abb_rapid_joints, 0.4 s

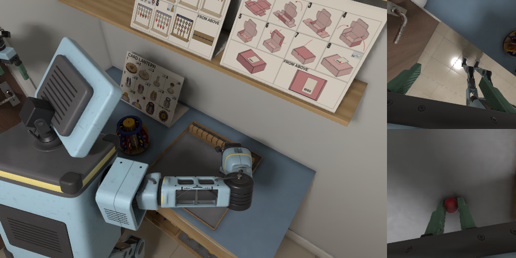R joints 105 78 -115 93 -93 60 -53, 404 -529 21, 1 0 -100, 93 -36 1, 24. L joints 167 66 -114 100 -63 116 -145, 377 414 463, 0 1 -100, 0 -100 -1, 110. Torso joints 462. Base. Camera -287 -538 1157, 63 17 -76, 26 -97 0
T_ROB_R: MoveAbsJ [105.0,78.3,-115.0,92.9,-92.6,60.2,-53.2], vmax, fine, tool0;
T_ROB_R: g_MoveTo 23.7;
T_ROB_L: MoveAbsJ [167.0,66.4,-113.7,99.9,-63.0,115.7,-145.1], vmax, fine, tool0;
T_ROB_L: g_MoveTo 110.0;
Set_torso [461.9];
Set_base [0.0,0.0,0.0];

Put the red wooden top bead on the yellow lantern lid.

T_ROB_R: MoveAbsJ [107.9,77.6,-111.7,101.7,-95.4,66.8,-43.4], vmax, fine, tool0;
T_ROB_R: g_MoveTo 0.3;
T_ROB_L: MoveAbsJ [166.9,66.4,-113.7,99.8,-63.1,115.7,-145.2], vmax, fine, tool0;
Set_base [-0.1,-0.1,0.0];
